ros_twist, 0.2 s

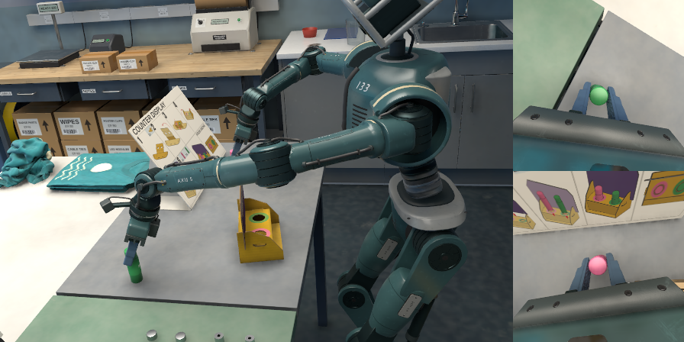R 494 -292 75, 42 -1 -91, -3 -100 -1, 29. L 712 249 74, 42 5 -91, 9 -100 -1, 29. Base. Camera 309 1268 781, 7 -89 -44, -100 -3 -9

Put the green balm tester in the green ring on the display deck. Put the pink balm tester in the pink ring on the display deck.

right_twist: {linear: {x: 0.000, y: 0.000, z: 0.000}, angular: {x: 0.00, y: 0.00, z: 0.00}}
right_gripper: {position: 0.025}
left_twist: {linear: {x: -0.001, y: 0.001, z: 0.012}, angular: {x: 0.00, y: 0.00, z: 0.00}}
left_gripper: {position: 0.025}
cmd_vel: {linear: {x: 0.000, y: 0.000}, angular: {z: 0.00}}
